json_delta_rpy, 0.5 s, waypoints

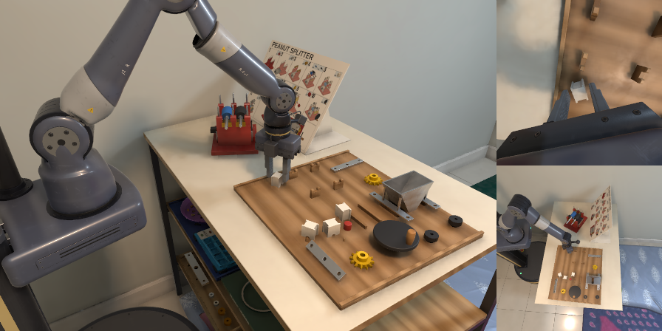R 506 -178 886, 1 0 -100, 29 -96 0, 38. Base. Camera -93 -790 1423, 54 67 -51, 76 -65 -3

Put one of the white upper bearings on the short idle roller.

{"arm": {"position": {"x": 0.8, "y": 0.0, "z": -0.7}, "rotation": {"roll": 0.0, "pitch": 0.0, "yaw": 0.5}, "grip": 0.02}, "base": {"forward": 0.2, "left": 0.1, "turn_left": 0.0}}
